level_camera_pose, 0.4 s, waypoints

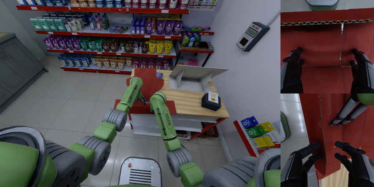R 109 692 417, 3 92 40, 7 -40 92, 38, tips 18 -25 147, 18 28 147, -18 28 147, -18 -24 146. L -29 751 493, 0 100 0, -100 0 9, 126, tips 19 74 146, 18 -75 147, -18 -75 146, -18 75 146. Base. Head 5 52. Camera 1625, 0 78 62, 100 0 0
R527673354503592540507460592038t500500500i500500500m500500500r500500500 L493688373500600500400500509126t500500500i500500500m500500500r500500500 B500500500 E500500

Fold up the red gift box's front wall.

R526671342503595532507468594041t501496500r500497500 L492690373500600500400500509118t500497501i500503501m500502501r500498501
